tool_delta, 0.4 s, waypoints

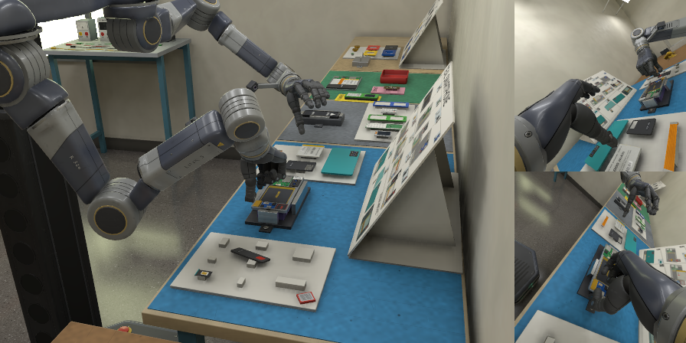R -18 473 954, -1 100 1, 31 -1 95, 18, tips 17 24 106, 17 70 107, 7 43 74, -10 40 66, -21 39 60. L 107 411 1251, 22 64 -74, -19 77 61, 96, tips 15 12 123, 21 -106 124, 4 -106 125, -13 -107 122, -28 -104 102. Base. Camera 528, -2 40 91, 100 4 0

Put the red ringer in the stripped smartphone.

R488482495500500509501t500500500i500500500m500501499l500500500 L500500500 B500500500
